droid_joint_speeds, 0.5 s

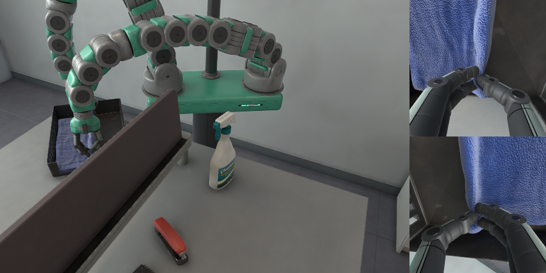R joints 77 6 -3 36 12 9 -5, 124 -522 47, -4 16 -99, 15 -98 -16, 0, tips 0 -8 145, 12 3 146, -12 6 145. L joints -52 23 -10 8 7 26 -13, 366 -481 47, 2 -4 -100, -15 99 -5, 0, tips 0 6 146, 12 -5 147, -12 -6 147. Camera 1311 -207 814, -79 11 -61, 12 99 3

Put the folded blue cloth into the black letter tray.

[-0.01, 0.02, 0.00, 0.00, 0.00, 0.00, 0.01, 1.00, 0.000, 0.000, 0.000, 0.000, 0.000, 0.000, 0.000, 0.000, 0.000, 0.00, 0.00, 0.00, 0.02, 0.00, -0.01, -0.01, 1.00, 0.000, 0.000, 0.000, 0.000, 0.000, 0.000, 0.000, 0.000, 0.000]
